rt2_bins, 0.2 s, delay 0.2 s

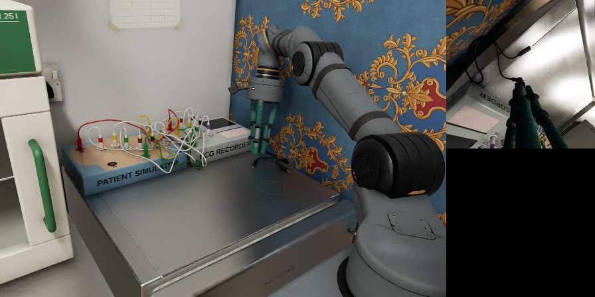R 591 -240 51, -14 19 -97, -99 -9 12, 20. Camera -55 392 451, 72 -56 -41, -60 -80 5

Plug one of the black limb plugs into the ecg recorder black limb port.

0 127 130 119 132 131 128 215
